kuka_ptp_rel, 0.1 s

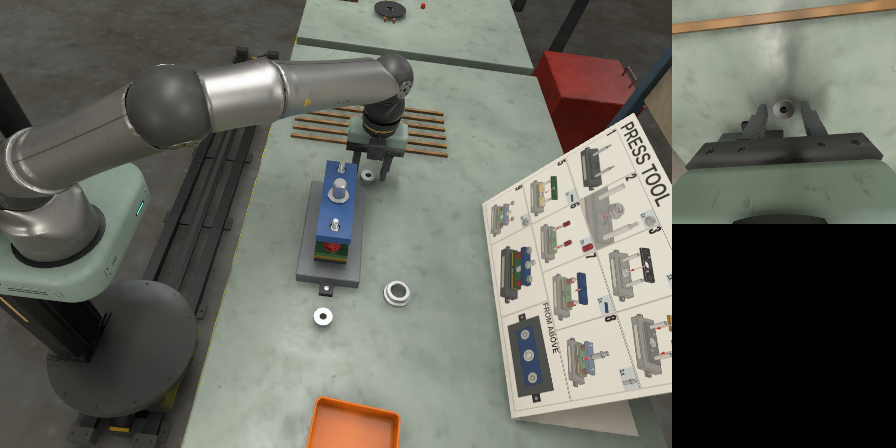R joints 13 52 57 74 -43 76 -47, 630 184 22, 0 0 -100, 100 0 0, 48. Torso joints 404. Base. Camera 558 -449 649, 2 61 -79, 99 9 9

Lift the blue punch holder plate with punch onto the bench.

PTP_REL {A1 0.96, A2 -0.81, A3 1.78, A4 -0.72, A5 -0.01, A6 2.11, A7 -0.31}
SET_torso({t1 1.0})
